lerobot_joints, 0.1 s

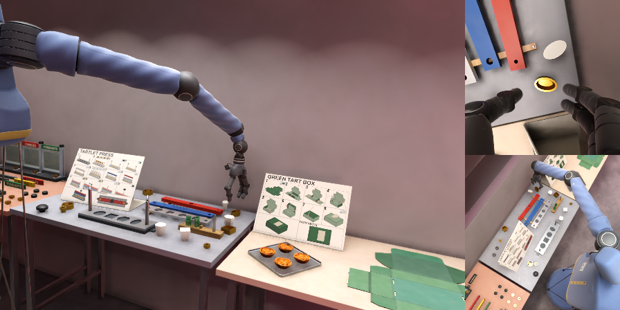R joints 80 54 -118 41 -60 23 112, 771 -855 907, -1 2 -100, 89 -46 -1, 70, tips 0 -47 176, 15 45 178, -15 45 178. Torso joints 930. Base. Camera -900 -1171 1419, 96 20 -17, 22 -97 7
{"j1.pos": 79.5, "j2.pos": 53.8, "j3.pos": -118.3, "j4.pos": 40.8, "j5.pos": -59.7, "j6.pos": 22.8, "j7.pos": 112.3, "grip.pos": 46, "thumb_x.pos": 0.0, "thumb_y.pos": -47.2, "thumb_z.pos": 176.2, "index_x.pos": 15.2, "index_y.pos": 45.2, "index_z.pos": 177.5, "middle_x.pos": -15.2, "middle_y.pos": 45.1, "middle_z.pos": 177.5, "t1.pos": 930.2, "forward.pos": 0.0, "left.pos": 0.0, "turn_left.pos": 0.0}

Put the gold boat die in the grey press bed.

{"j1.pos": 76.3, "j2.pos": 51.6, "j3.pos": -117.2, "j4.pos": 36.2, "j5.pos": -58.5, "j6.pos": 23.3, "j7.pos": 114.4, "grip.pos": 46, "thumb_x.pos": 0.0, "thumb_y.pos": -47.7, "thumb_z.pos": 176.3, "index_x.pos": 15.2, "index_y.pos": 45.5, "index_z.pos": 177.6, "middle_x.pos": -15.2, "middle_y.pos": 45.5, "middle_z.pos": 177.6, "t1.pos": 930.3, "forward.pos": 0.0, "left.pos": 0.0, "turn_left.pos": 0.0}
